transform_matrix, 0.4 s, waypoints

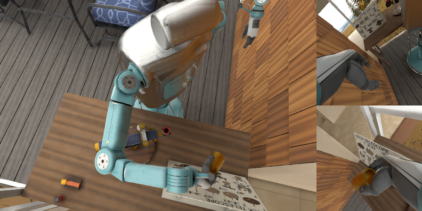R 511 -177 334, -11 88 -45, 68 -27 -68, 49, tips 15 13 124, 24 77 125, 6 78 126. L 173 461 222, 0 0 -100, -77 64 0, 33, tips 15 -14 124, 15 -80 125, 6 -44 74. Base. Camera 398 -381 1122, -25 24 -94, 64 77 2
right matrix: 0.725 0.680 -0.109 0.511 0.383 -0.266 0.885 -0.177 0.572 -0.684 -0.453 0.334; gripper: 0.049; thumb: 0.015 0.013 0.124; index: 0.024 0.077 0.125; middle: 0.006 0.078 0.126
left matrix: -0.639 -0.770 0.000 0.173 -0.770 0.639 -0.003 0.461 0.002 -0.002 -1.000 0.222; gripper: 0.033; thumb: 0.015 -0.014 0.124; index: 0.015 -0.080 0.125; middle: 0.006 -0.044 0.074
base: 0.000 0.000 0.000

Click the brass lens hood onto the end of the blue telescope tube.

right matrix: 0.724 0.681 -0.108 0.510 0.381 -0.265 0.886 -0.179 0.575 -0.683 -0.451 0.335; gripper: 0.034; thumb: 0.018 0.041 0.119; index: 0.023 0.063 0.123; middle: 0.006 0.064 0.122
left matrix: -0.639 -0.770 0.002 0.172 -0.770 0.639 -0.001 0.459 -0.001 -0.002 -1.000 0.223; index: 0.016 -0.080 0.125
base: -0.036 -0.032 -0.159
